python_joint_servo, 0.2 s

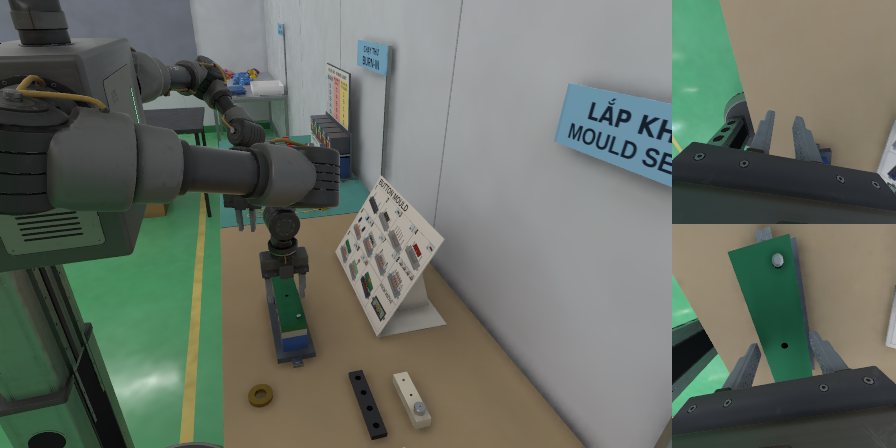R joints 73 -17 -116 77 -66 -11 -83, 382 88 100, 0 0 -100, 100 -3 0, 68. L joints 80 64 -122 124 -57 -25 32, 318 400 142, 0 0 -100, 93 -36 0, 26. Torso joints 913. Base. Camera 274 -735 728, 25 85 -46, 96 -28 0
right.servo_j([1.282, -0.299, -2.032, 1.348, -1.150, -0.188, -1.445])
right.gripper.move(0.068)
left.servo_j([1.399, 1.123, -2.133, 2.169, -0.987, -0.444, 0.564])
left.gripper.move(0.026)
torso.move(0.913)
base.move(0.000, 0.000, 0.000)

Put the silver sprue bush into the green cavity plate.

right.servo_j([1.329, -0.252, -1.993, 1.425, -1.184, -0.179, -1.397])
left.servo_j([1.400, 1.121, -2.133, 2.169, -0.989, -0.444, 0.566])
